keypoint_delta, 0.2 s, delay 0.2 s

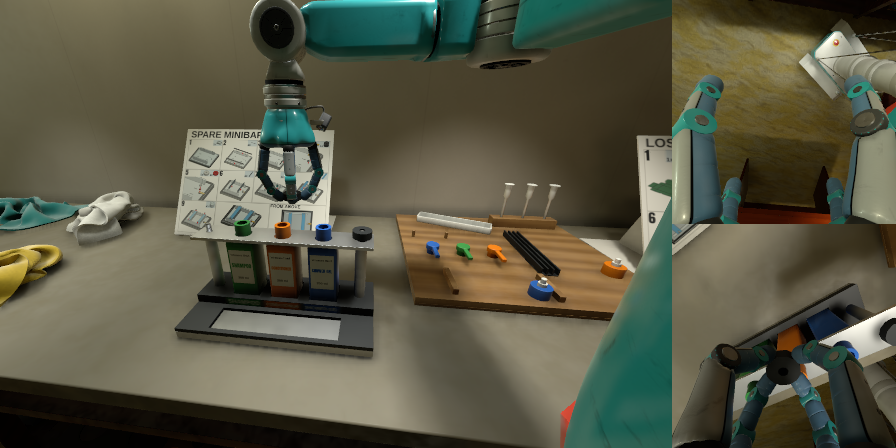R -71 123 414, 0 100 0, 15 0 -99, 23, tips 0 -19 122, 19 0 123, 0 17 122, -18 0 123. L -403 -108 -118, 0 100 0, 70 0 71, 126, tips 0 73 123, 73 0 123, 0 -73 123, -73 0 123. Base. Head -46 23. Camera 1113, 0 39 92, 100 0 0

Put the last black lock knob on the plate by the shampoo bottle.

R401497467487500478511500520t500511494i481500490m500482490r520500489 L500499500499501500499501500 E501500
